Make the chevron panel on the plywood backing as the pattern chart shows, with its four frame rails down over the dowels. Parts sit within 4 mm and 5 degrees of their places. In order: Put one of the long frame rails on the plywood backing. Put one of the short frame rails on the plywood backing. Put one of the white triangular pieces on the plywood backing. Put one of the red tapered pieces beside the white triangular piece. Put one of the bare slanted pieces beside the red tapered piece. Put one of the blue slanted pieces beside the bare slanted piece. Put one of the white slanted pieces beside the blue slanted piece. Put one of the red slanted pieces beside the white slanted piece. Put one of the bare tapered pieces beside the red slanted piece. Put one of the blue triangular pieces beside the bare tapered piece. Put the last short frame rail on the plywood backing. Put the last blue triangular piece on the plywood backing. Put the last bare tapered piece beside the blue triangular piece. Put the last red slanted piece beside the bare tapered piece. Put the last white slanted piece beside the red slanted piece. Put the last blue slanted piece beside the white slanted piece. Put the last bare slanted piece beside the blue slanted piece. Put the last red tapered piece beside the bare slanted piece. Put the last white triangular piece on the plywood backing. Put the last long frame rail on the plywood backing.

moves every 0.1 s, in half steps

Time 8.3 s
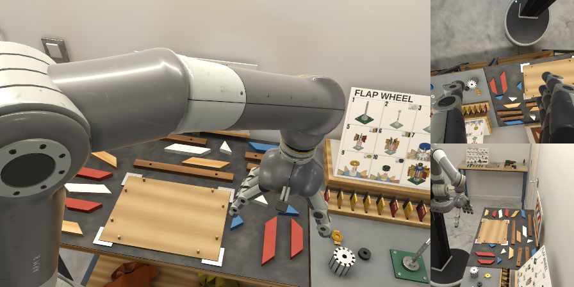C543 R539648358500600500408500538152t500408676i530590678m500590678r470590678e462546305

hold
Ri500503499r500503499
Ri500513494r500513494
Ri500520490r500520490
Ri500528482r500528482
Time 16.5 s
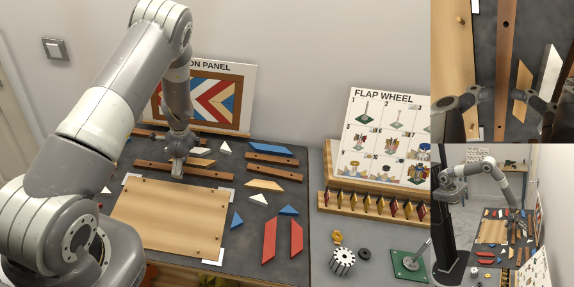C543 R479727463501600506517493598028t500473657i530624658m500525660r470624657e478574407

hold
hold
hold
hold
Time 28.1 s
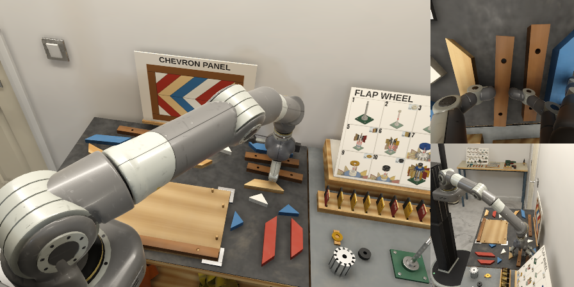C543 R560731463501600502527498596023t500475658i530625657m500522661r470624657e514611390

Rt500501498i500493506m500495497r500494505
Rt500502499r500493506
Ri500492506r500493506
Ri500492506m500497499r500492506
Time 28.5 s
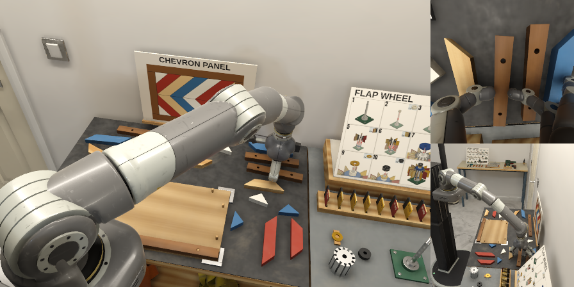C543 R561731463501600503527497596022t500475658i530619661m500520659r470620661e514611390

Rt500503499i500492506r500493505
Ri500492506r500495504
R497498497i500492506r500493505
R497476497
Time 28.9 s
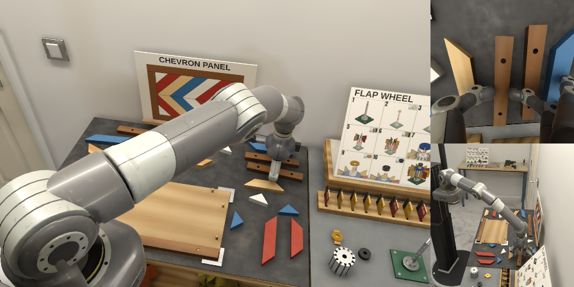C543 R561730463501600504527496596022t500475658i530616664m500520660r470617664e514610390

R493450495496502501500i500492505m500496499r500495503
R469440490498508500500i500495503r500496503
R441444482498514500500i500496502r500496503
R419458476498518500500e491404486
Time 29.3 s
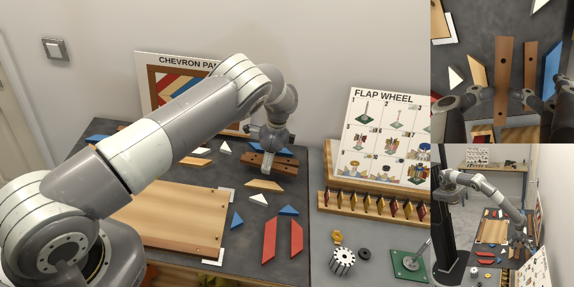C543 R551718460501600503534497594022t500475658i530607670m500520660r470609669e514593388

R400478470498526500500i500498501r500499501e478412494
R384492466498534502500e464418506
R378498465500538500500r500502499e454426514
R376500463500540500500r500503498e445436520
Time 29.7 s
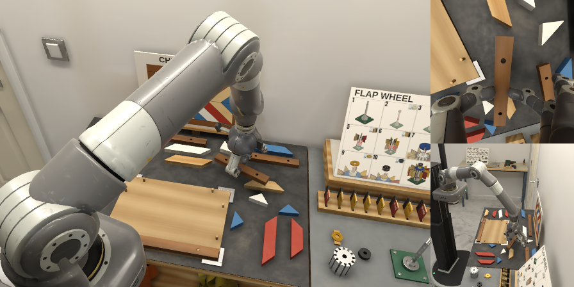C543 R526716453503600503558496582022t500475658i530606670m500520660r470610669e507574389

R375500461498544502500r500504497
R377498463498546502500
R376498463498546500500
R376500463498548500500
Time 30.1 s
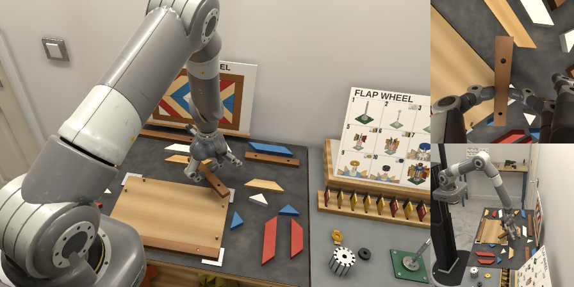C543 R498716444503600502583497556022t500475658i530606670m500520660r470611668e490562395

R376500463498548502500
R377500463498546502500
R377500463498546500500
R376500463498544500500
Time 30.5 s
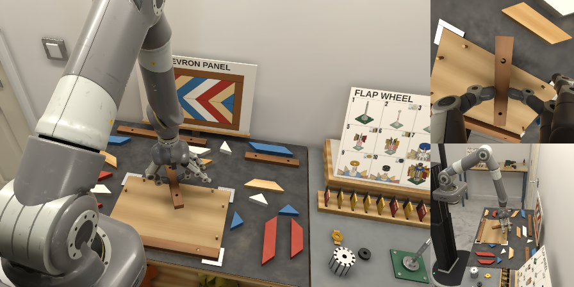C543 R474716437502600500596498527022t500475658i530606670m500520660r470611668e467555401

R376500463500542500500
R377500463500538500500
R379500463498534500500
R390506466498530500500
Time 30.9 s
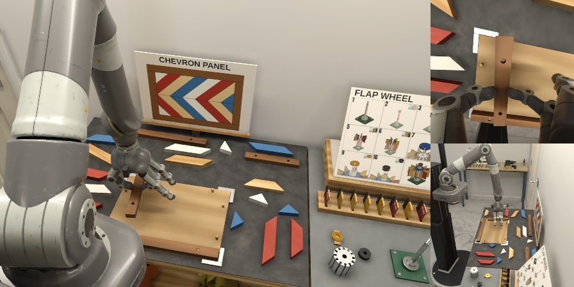C543 R443716428502600499600498493022t500475658i530606670m500520660r470611668e443552403

R413512474500522500500
R439516480500514500500
R467518489
R485518495500502500500
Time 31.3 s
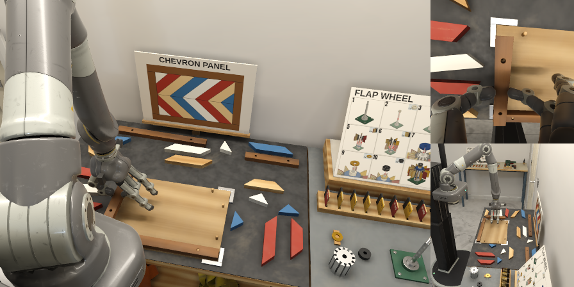C543 R431720424503600499599497484022t500475658i530606670m500520660r470611668e430554403

R496512499
R500508500
hold
hold
hold
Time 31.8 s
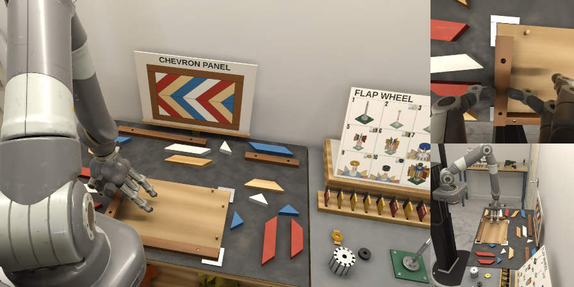C543 R431722424503600499599497484022t500475658i530606670m500520660r470611668e429556404

hold
R500502500
R500506498500502502500
R500508498
R500508500
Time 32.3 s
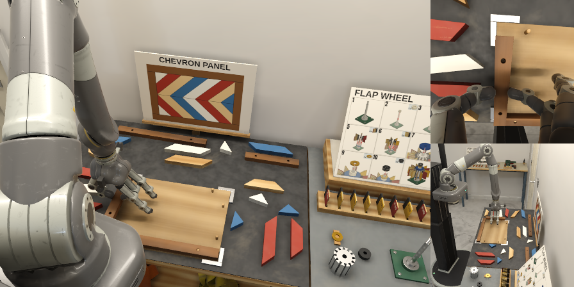C543 R431723424502600499598498483022t500475658i530606670m500520660r470611668e430557405

R500508500502500500500
R500506498
R499506496
R500506498
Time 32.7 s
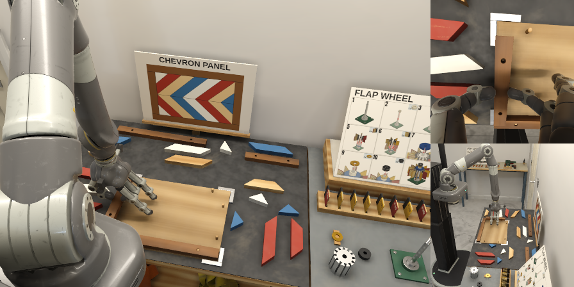C543 R430724424502600500598498483022t500475658i530606670m500520660r470611668e429558406

R500508500
R500510500
R500510500
R500510498
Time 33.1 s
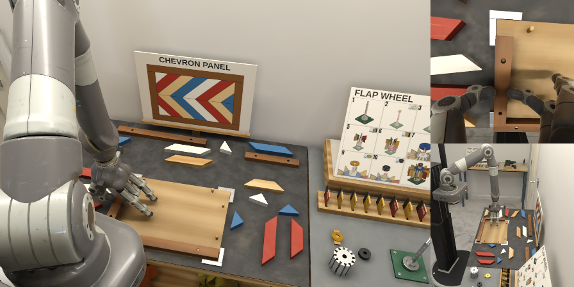C543 R430727424502600500598498483022t500475658i530606670m500520660r470611668e429560407

R500510498
R500506500
hold
hold
Rm500497499r500502498
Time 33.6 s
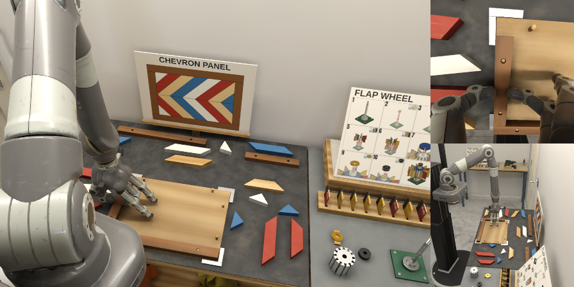C543 R430728424502600500598498483022t500475658i530606670m500520660r470611668e429562407

Rt500501500m500499500r500501499
Rt500499500m500501500r500501500
Rt500497500m500502500
Rt500496500m500504500
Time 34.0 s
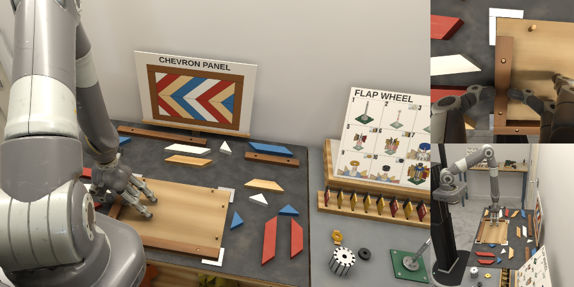C543 R430728424502600500598498483022t500475658i530606670m500521661r470609670e429562407

Rt500492500i500507496m500509500r500507495
Rt500494500i500512492r500510492
Ri500514490r500511491
Ri500512491r500506495
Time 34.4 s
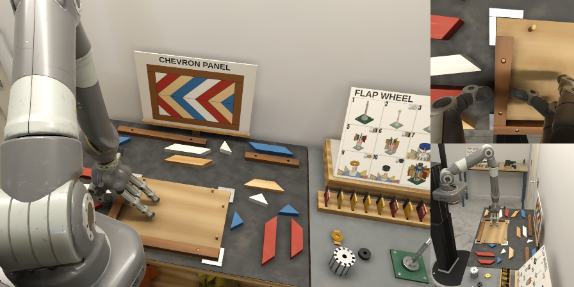C543 R430728424502600500598498483037t500468658i530616664m500529661r470616664e429561407

Ri500508494r500509492
Ri500505496
Rr500505496
R502496500r500504496
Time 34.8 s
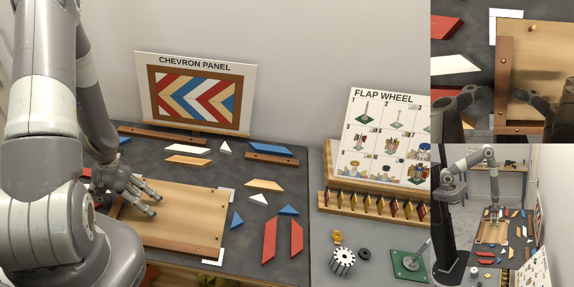C543 R430728424502600500598498483039t500467658i530624657m500530661r470622659e429562407

R508474500r500503497
R523454501500496500500r500501499
R562456505500484500500
R602470509498474498500
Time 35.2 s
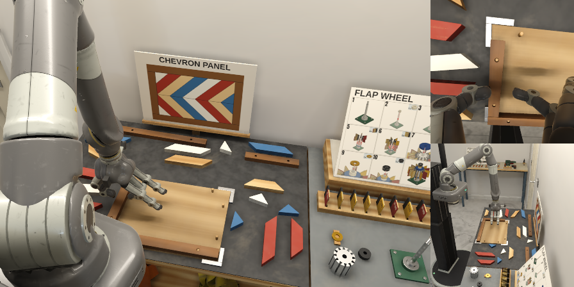C543 R434721424502600501599498486039t500467658i530624657m500530661r470625657e435555404

R623486510498466498500
R627496512500460500500
R625498512500458500500e618504489
R625500510500456498500e615506481
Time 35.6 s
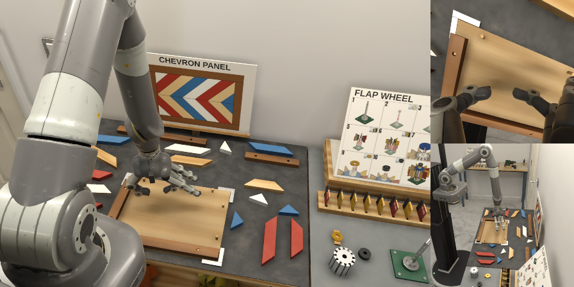C543 R465719427503600501598497518039t500467658i530624657m500530661r470625657e459554402

R627500512502452498500e611510474
R627500512502452498500
R627500510500452498500
R625500510500452500500
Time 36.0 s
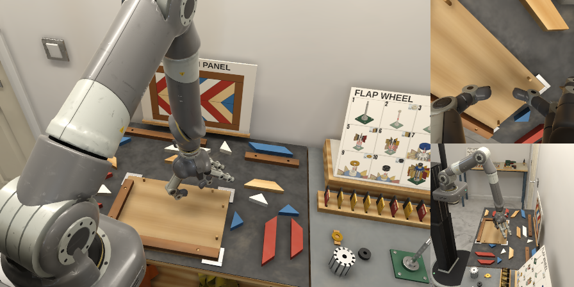C543 R493719429504600502584496554039t500467658i530624657m500530661r470625657e484556395

R625500512502454500500
R627500510502454498500
R625500510502458498500
R623502512502462500500
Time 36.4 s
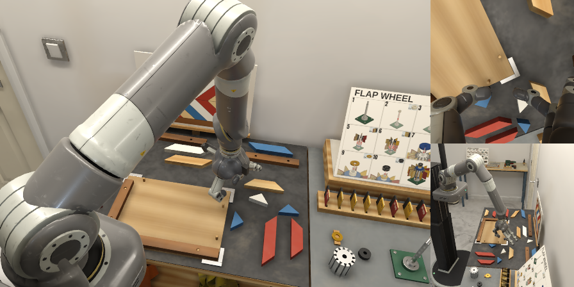C543 R518719431503600504563495577039t500467658i530624657m500530661r470625657e507563382

R617514510502466500500
R602526509502474500500
R567534506502484500500e542556479
R534536505502492498500e523542493
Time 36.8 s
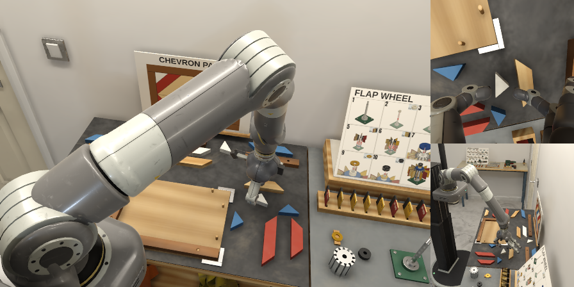C543 R542723434502600505544495590039t500467658i530624657m500530661r470625657e520576374

R511526502e507524503
R500514502e499508504
R498506500502500500500e498502502
hold
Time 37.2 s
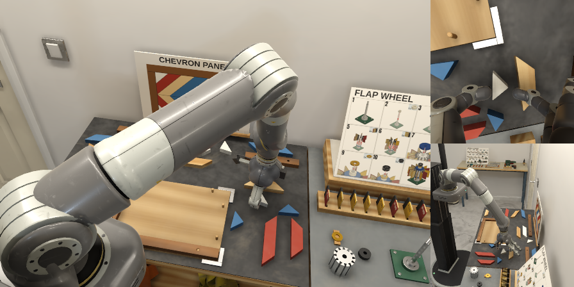C543 R545728434502600506541494591039t500467658i530624657m500530661r470625657e522580374

hold
R500498500
R500502500t500505500m500495500
R500512498t500506500
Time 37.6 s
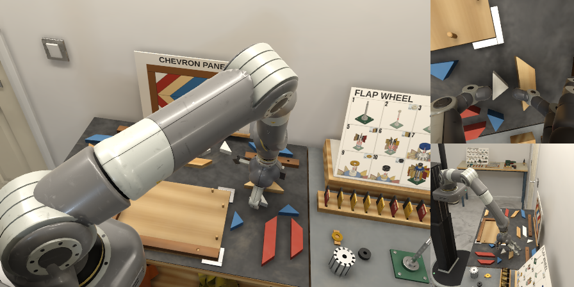C543 R545728434502600506541493591035t500469658i530624657m500528661r470625657e522580374

R500520498m500494500
R500514500m500494500
Rt500503500m500494500
Rm500494500
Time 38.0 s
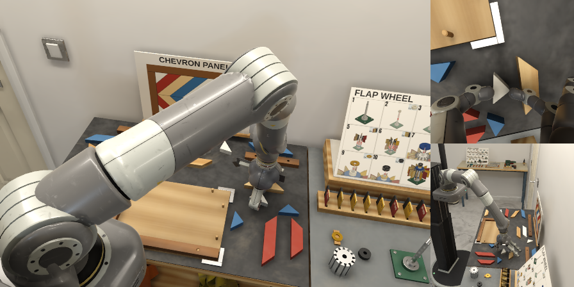C543 R545731434502600506542493591027t500473658i530624657m500523661r470625657e522582375

Rt500499499m500498498
Rt500500498i500497502m500497497r500495504
Ri500495504r500493506
Rt500503499i500495504m500496499r500493506
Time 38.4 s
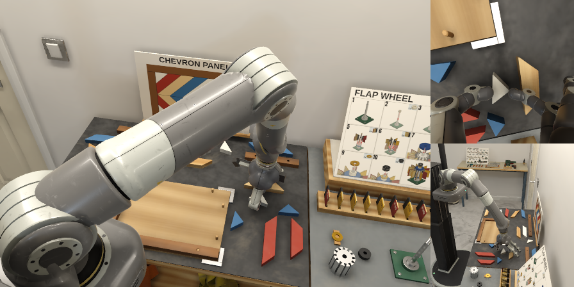C543 R545731434502600506541493591027t500472658i530621660m500522660r470620661e522582375

Ri500492506r500492506
R500496500
R500470500i500493505
R493444497500496498500i500495503r500496502
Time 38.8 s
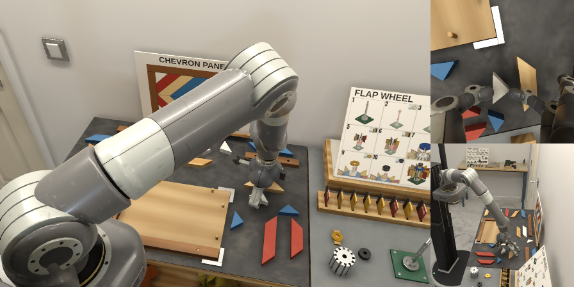C543 R545726434503600506541493591026t500472658i530613666m500522661r470613666e521580374

R456434487500478498500
R415442475500458500500
R391464468500440500500
R380488464498426500500
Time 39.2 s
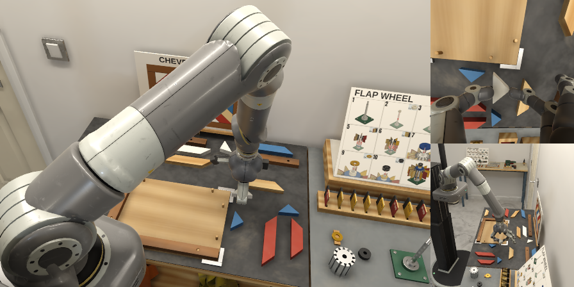C543 R525716428501600507505493600026t500472658i530610667m500522661r470610667e516564371

R376500463498416502500e480472504
R374502466498410502500e481478508
R376500465498406500500e475482516
R376500463498404500500
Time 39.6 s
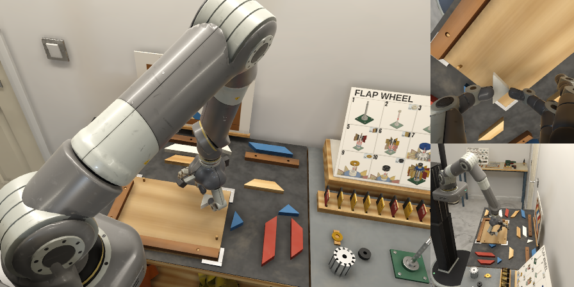C543 R497716420496600506438493578026t500472658i530610667m500522661r470610667e510558374

R378500465500404502500
R376502465500404502500
R376502463498404500500
R376500463498406500500e441494549
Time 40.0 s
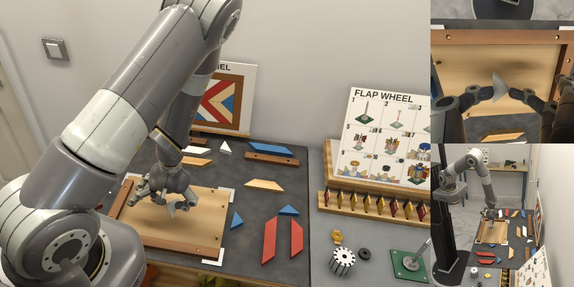C543 R469716412493600501401493514026t500472658i530610667m500522661r470610667e498554384

R374500464498412502500e437498550
R377502463500418502500e427502552
R382506466500430500500e427510550
R393510470498444500500
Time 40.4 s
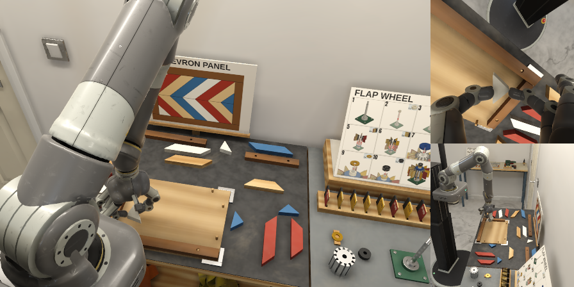C543 R442717404493600497411493455026t500472658i530610667m500522661r470610667e482555395

R424518478498462500500
R456522485500480500500
R480520494500492502500
R496514499
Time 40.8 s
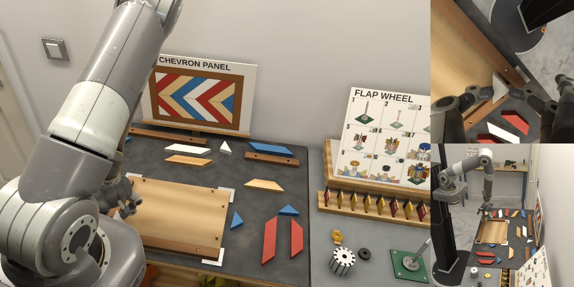C543 R433721402494600496418492443026t500472658i530610667m500522661r470610667e475560402

hold
hold
hold
R500510498
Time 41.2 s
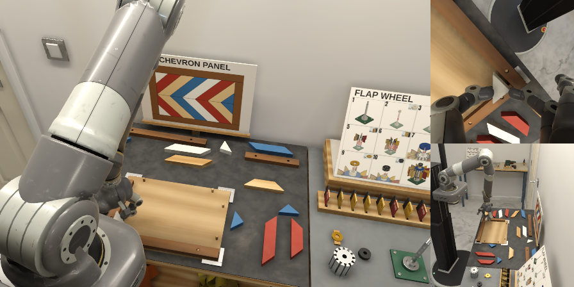C543 R434722401493600496418492443026t500472658i530610667m500522661r470610667e475561402

R500520498
R500522500
R502520502
R500514498
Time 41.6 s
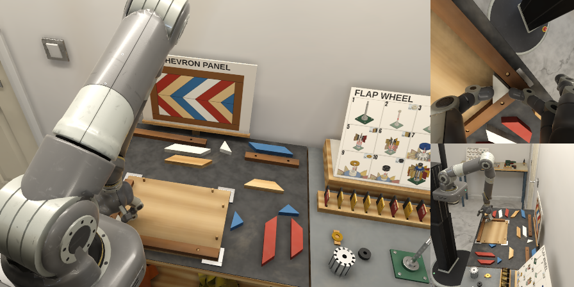C543 R434726401493600496418492443026t500472658i530610667m500522661r470610667e477567405

R498508498
R497506497
R497502497
R498500498
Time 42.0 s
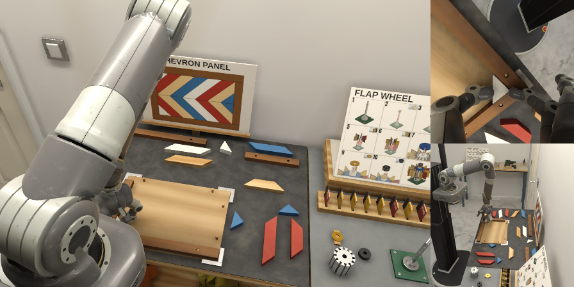C543 R433728401493600496418492443026t500472658i530610667m500522661r470610667e478569405

R500500500500500498500
R500500500
hold
Rt500502499
Rt500501500m500499500
Rt500499500m500501500
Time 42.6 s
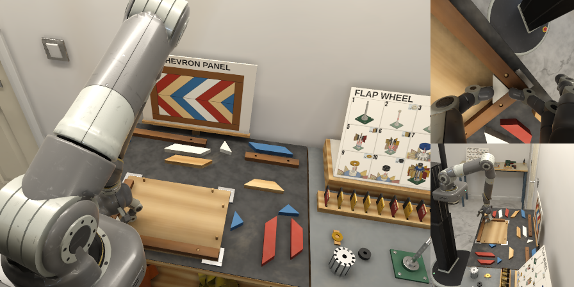C543 R433728401494600496418493443026t500472658i530610667m500522661r470610667e477568406

Rt500498500m500503500
Rt500496500m500504500
Rt500495500m500505500
R500498500i500507496m500507500r500507496
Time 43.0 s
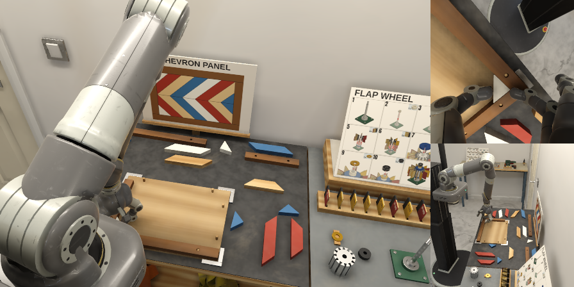C543 R433728401494600496418493443033t500469658i530610667m500525661r470610667e477568406

Rt500498500i500510493r500509494
Ri500510492r500510493
Ri500507494r500508494
R498498500500502500500i500505496r500506495
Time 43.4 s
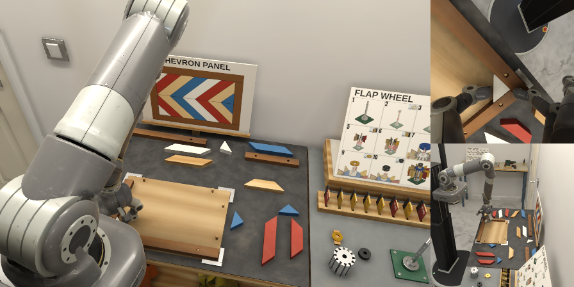C543 R433728401494600496418493443040t500467658i530620661m500530661r470620661e477568406

R493478504500512500500i500504497m500500499
R484460512500526500500
R468466521500554500500
R455480530500580500500
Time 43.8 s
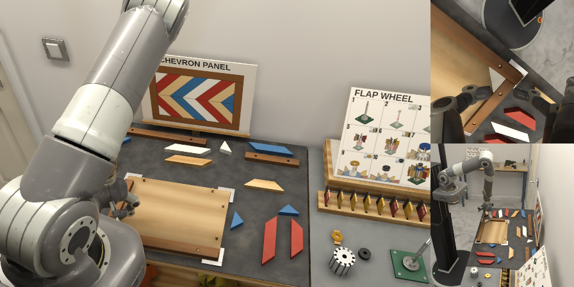C543 R430722403494600497410493457040t500467658i530625657m500530660r470624657e478564403

R454490532500590500500
R455496528500594500500
R456498526500594500500
R461498527502594500500e519548512
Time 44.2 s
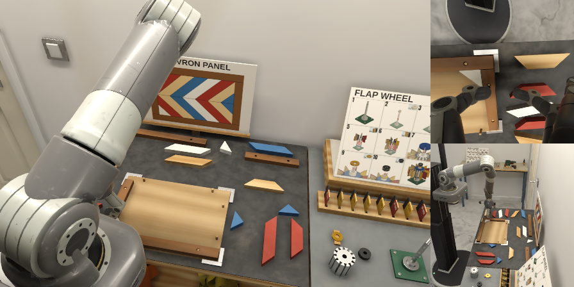C543 R420720409494600501404494526040t500467658i530625657m500530660r470624657e482572405

R460500525502594500500
R458502525500594502500
R456504526500594502500
R455506528502592500500
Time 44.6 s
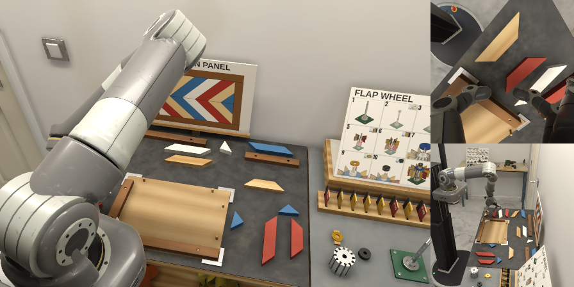C543 R411720415496600505447494585040t500467658i530625657m500530660r470624657e483583409

R455512530502586500500
R457518528500578500500
R466524522500556500500e481554516
R478528513502532502500
